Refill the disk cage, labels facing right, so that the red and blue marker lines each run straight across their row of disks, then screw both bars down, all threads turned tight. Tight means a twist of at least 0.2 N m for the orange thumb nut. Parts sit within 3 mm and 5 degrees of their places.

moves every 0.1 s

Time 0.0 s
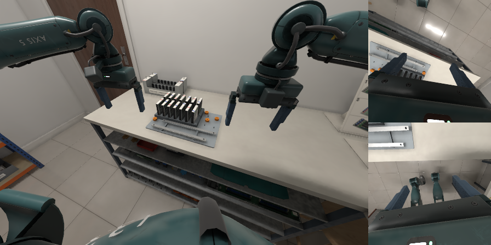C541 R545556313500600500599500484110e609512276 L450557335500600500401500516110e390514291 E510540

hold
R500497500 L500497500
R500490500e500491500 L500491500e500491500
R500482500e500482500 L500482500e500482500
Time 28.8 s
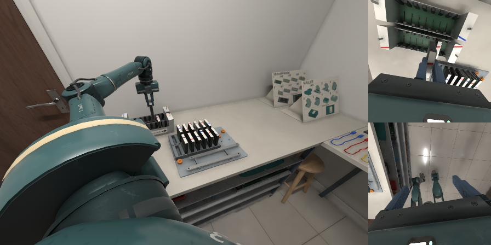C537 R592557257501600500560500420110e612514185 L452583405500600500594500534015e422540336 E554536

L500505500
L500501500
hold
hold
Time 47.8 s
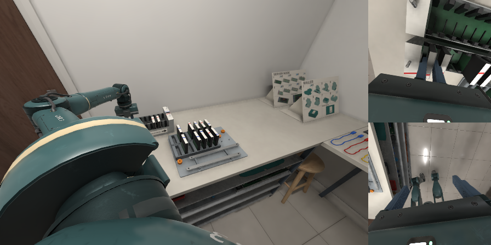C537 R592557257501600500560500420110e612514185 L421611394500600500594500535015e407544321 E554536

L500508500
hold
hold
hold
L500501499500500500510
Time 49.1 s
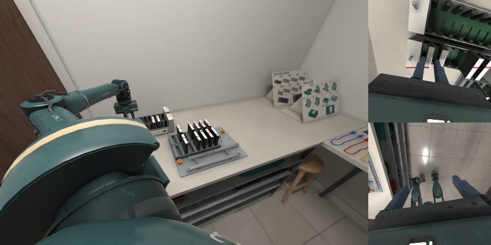C537 R592557257501600500560500420110e612514185 L422603394500600500594500535024e407543320 E554536

L534478499
L548489498
L554496497500501500500
L555500496
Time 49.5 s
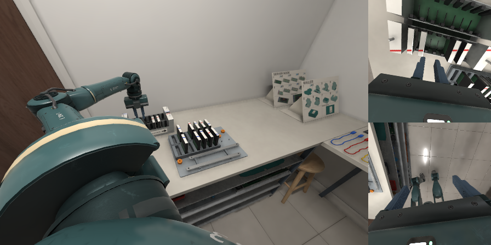C537 R592557257501600500560500420110e612514185 L441597393499600500594501534024e410542324 E554536

L556500496
L555500497
L555500497
L555501497
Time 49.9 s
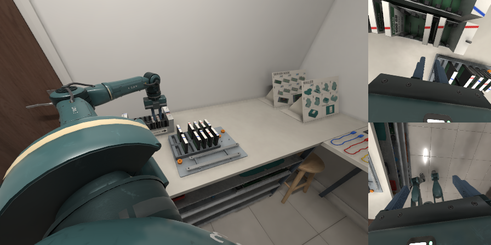C537 R592557257501600500560500420110e612514185 L462597392499600500594501534024e418541333 E554536

L556503497500501499500
L556505497
L555507497
L553509497
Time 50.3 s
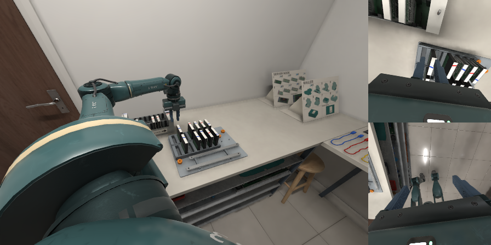C537 R592557257501600500560500420110e612514185 L489599390500600500594500533024e431541342 E554536

Re500500501 L553511497500501500500e537497518
L545510497
L530506499
L515504499
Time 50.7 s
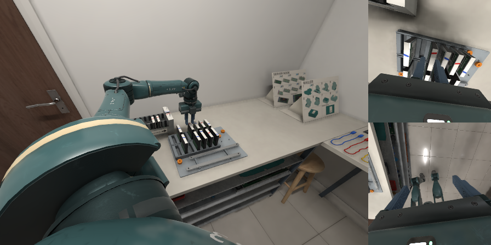C537 R592557257501600500560500420110e612514185 L508603389499600500595501533024e445540349 E554536

L506501500
hold
hold
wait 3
L499501500
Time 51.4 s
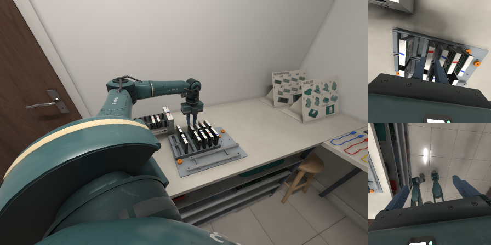C537 R592557257501600500560500420110e612514185 L510603389500600500595500533024e446540349 E554536

hold
hold
hold
L500504499
L500509499
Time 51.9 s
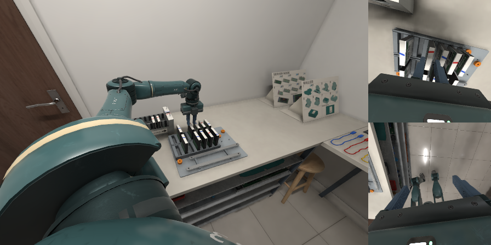C537 R592557257501600500560500420110e612514185 L510604389500600500595500533024e446540349 E554536

L500514499
L500516500
L500515500
L500511500
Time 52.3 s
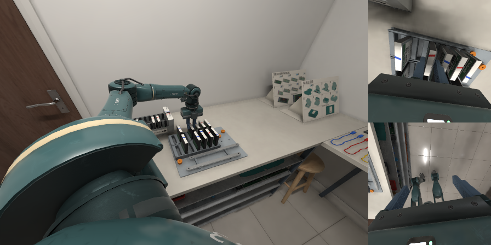C537 R592557257501600500560500420110e612514185 L510610389500600500595500533024e446542350 E554536

L500505500
L500502500
hold
L500500500500500500477
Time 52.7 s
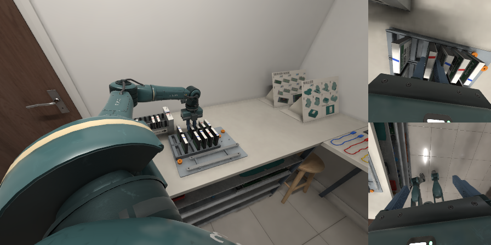C537 R592557257501600500560500420110e612514185 L510612389500600500595500533024e447542350 E554536

hold
hold
hold
L500495500
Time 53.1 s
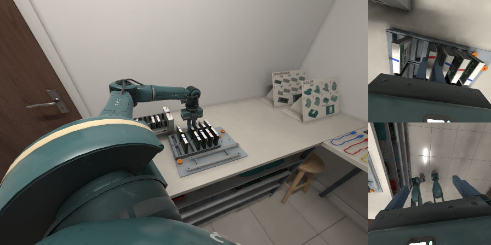C537 R592557257501600500560500420110e612514185 L510612389500600500595500533015e447542350 E554536

L500488500
L500475500
L500460500
L501450500
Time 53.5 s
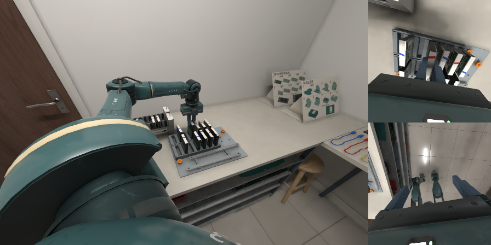C537 R592557257501600500560500420110e612514185 L510605389500600500595500533015e445540349 E554536

L501447499
L497454501
L490463505
L478475511
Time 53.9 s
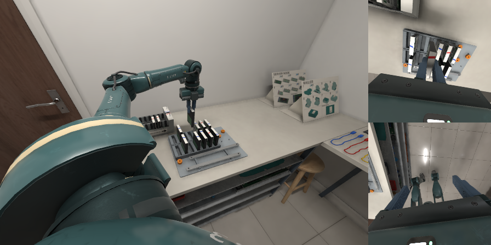C537 R592557257500600500560500420110e612514185 L508582390500600500595500533015e445537349 E554536

L464485518
L455493523500499500500
L452497525
L452499525500499500500
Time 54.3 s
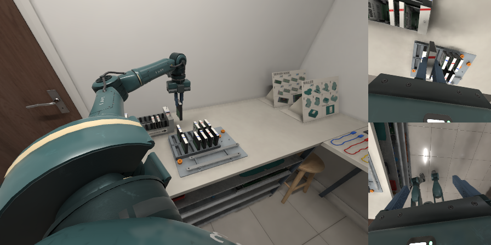C537 R592557257501600500560500420110e612514185 L493578397500600500594500533015e438538346 E554536

L452500524
L455503522501499500500
L459508521
L471512515
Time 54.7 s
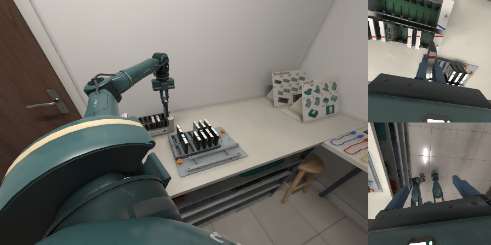C537 R592557257501600500560500420110e612514185 L470579408501600500594499535015e433539344 E554536

L485515507
L495512503
L500506500
L501501500
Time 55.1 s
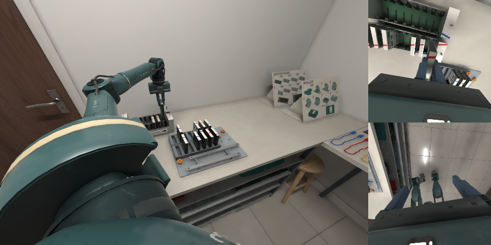C537 R592557257501600500560500420110e612514185 L466584411500600500594500535015e432539343 E554536

hold
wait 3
L501498499
hold
hold
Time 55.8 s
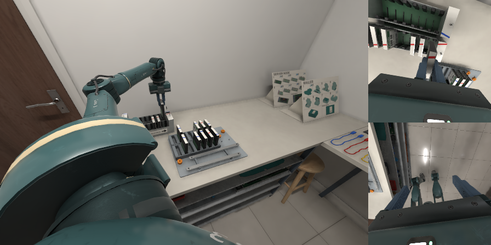C537 R592557257501600500560500420110e612514185 L466584410500600500594500535015e432539343 E554536

hold
L500506500
L501514500499500500500
L500525499
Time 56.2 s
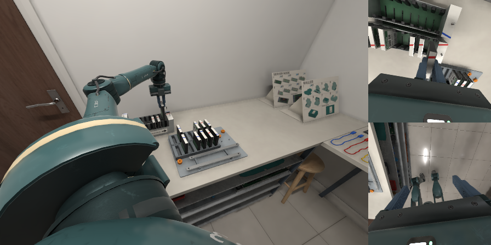C537 R592557257501600500560500420110e612514185 L467587410500600500594500535015e432540343 E554536

L500534500
L500534500
L500530500
L500528500
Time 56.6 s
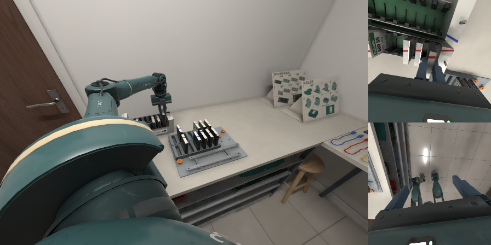C537 R592557257501600500560500420110e612514185 L467602410500600499594500535015e432541343 E554536

L500527499
L500522500
L499515500
L500507500
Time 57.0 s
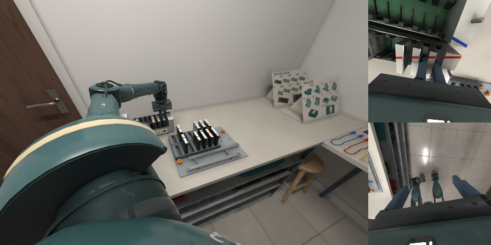C537 R592557257501600500560500420110e612514185 L467612410500600499594500535015e434542344 E554536

hold
L500501500
hold
L500501500500500500510
L500501500500500500509
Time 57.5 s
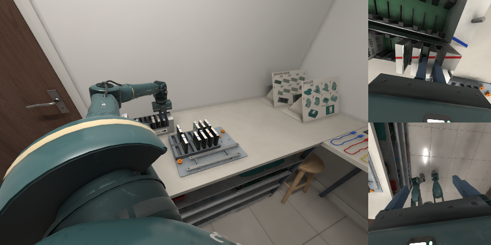C537 R592557257501600500560500420110e612514185 L467612410500600499594500535020e434543344 E554536

L500501500
hold
L500499500
L500492500
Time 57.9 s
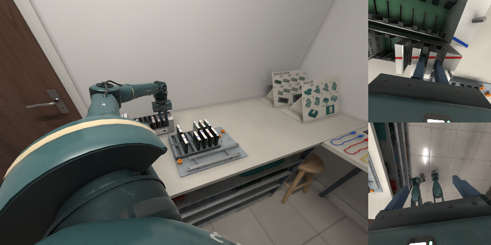C537 R592557257501600500560500420110e612514185 L467612410500600499594500535024e434543344 E554536

L501482500
L503471498
L508466495
L522472488
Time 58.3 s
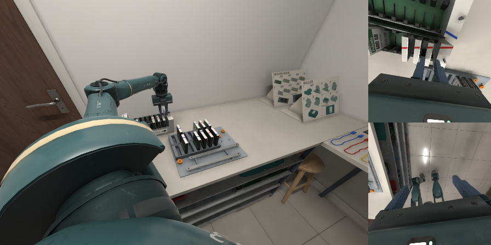C537 R592557257501600500560500420110e612514185 L470600409500600500594500535024e432541343 E554536

L536483480
L545493475
L548498474
L550501473499501500500
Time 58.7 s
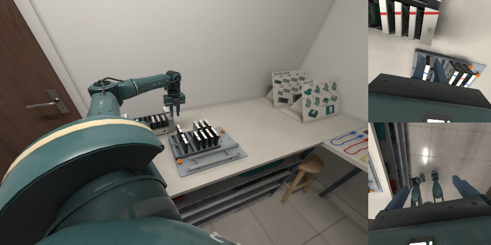C537 R592557257501600500560500420110e612514185 L489597398500600500594500534024e434541345 E554536

L549501473
L548501473500501500500
L549503473
L549505473e526499510
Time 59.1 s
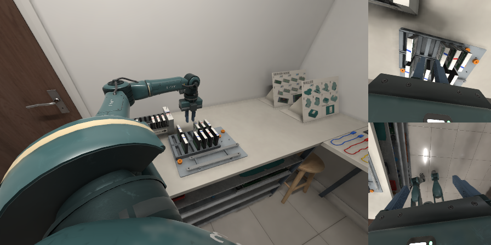C537 R592557257501600500560500420110e612514185 L511598386500600500594500533024e443542349 E554536

L549507473e528498509
L547509475
L542511477500501500500
L532510482
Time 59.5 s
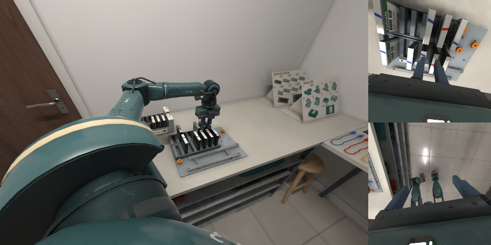C537 R592557257501600500560500420110e612514185 L530602376499600500595501532024e457542352 E554536

L521506488
L509503495
hold
hold
L500500500
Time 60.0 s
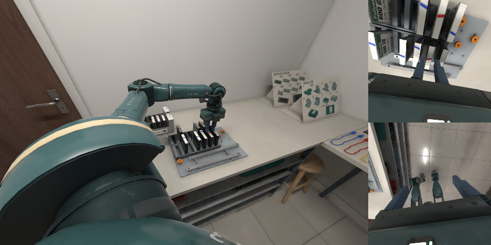C537 R592557257501600500560500420110e612514185 L534603373500600500595500532024e461543353 E554536

hold
L500504500
L499509500
L499515501
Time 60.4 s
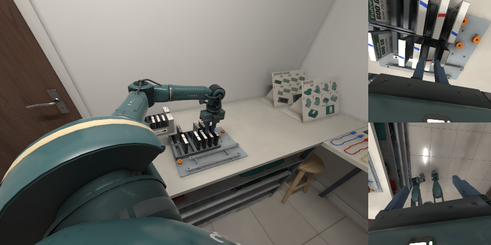C537 R592557257501600500560500420110e612514185 L534606373500600500595500532024e461544353 E554536

L500518501
L500516500
L500511500
L500506500
